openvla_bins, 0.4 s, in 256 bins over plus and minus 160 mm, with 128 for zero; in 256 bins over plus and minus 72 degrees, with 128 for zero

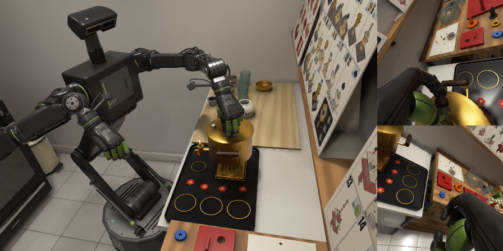R -231 107 909, 12 82 56, 83 23 -51, 8, tips 17 31 106, 18 64 108, 7 43 74, -10 41 66, -22 39 60. L 138 22 967, 11 81 57, -35 -51 79, 21, tips 16 -29 125, 24 -63 125, 7 -68 126, -10 -42 59, -22 -41 53. Base. Camera 827, -12 -82 -56

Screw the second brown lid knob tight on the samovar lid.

128 128 128 128 128 128 20 128 128 128 128 128 128 128 128 128 128 128 128 128 128 128 128 128 128 120 70 87 80 128 128 128 128 126 128 128 128 128 128 128 132 128 129 132 128 128 128
